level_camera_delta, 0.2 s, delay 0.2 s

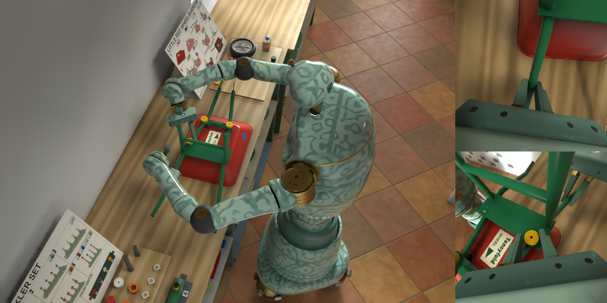R -150 1431 1115, 28 74 -61, -91 0 -42, 33. L -218 1494 968, 15 94 31, 90 0 -43, 15. Base. Camera 2391, 0 80 59, 100 0 0

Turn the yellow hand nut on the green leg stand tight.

R501502502503550500467 L500500499500500500485 B500500500
